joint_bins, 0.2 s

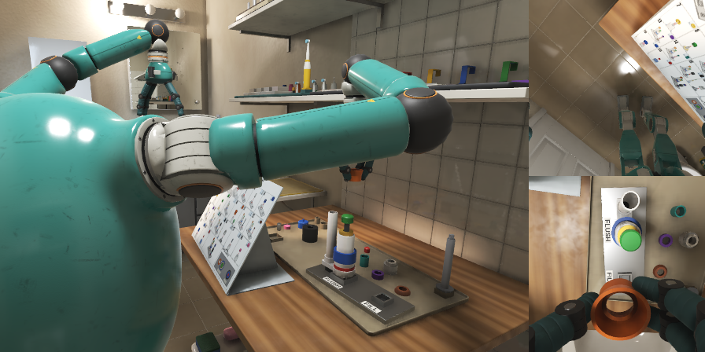R joints 71 89 -39 98 101 -109 65, 413 -418 308, 0 -2 -100, 82 -57 1, 23, tips 0 -20 145, 12 19 147, -12 21 146. L joints 116 55 -67 71 -72 115 -44, 492 193 442, 0 0 -100, 0 -100 0, 126, tips 0 75 145, 12 -74 147, -12 -74 147. Torso joints 483. Base. Camera -389 -502 463, 91 35 -21, 36 -93 1

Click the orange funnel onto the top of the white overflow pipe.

134 123 112 128 125 138 103 16 128 128 128 128 128 128 128 128 128 128 128 128 127 128 128 127 255 128 128 128 128 128 128 128 128 128 128 128 128 128
